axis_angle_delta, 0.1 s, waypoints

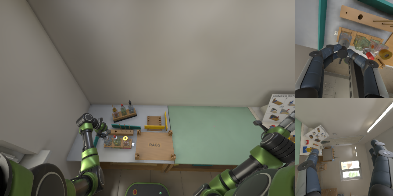R 393 -624 590, 61 -79 4, -2 3 100, 126, tips 0 -75 146, 12 74 147, -12 74 147. L 472 350 191, -3 5 -100, 16 -98 -6, 12, tips 0 14 145, 12 -14 146, -12 -15 147. Base. Camera 111 2 1051, 66 2 -75, 3 -100 0

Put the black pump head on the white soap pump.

right position: 0.0 -0.1 0.0; rotation: 0.61 0.78 0.17 0.5; index: 0.0 0.0 0.0; middle: 0.0 0.0 0.0
left position: 0.0 0.0 -0.7; rotation: -0.66 -0.59 0.47 0.2; gripper: 0.0; thumb: 0.0 -1.2 -0.4; index: 0.0 0.9 -0.3; middle: 0.0 1.1 -0.4
base: -0.1 0.0 0.0
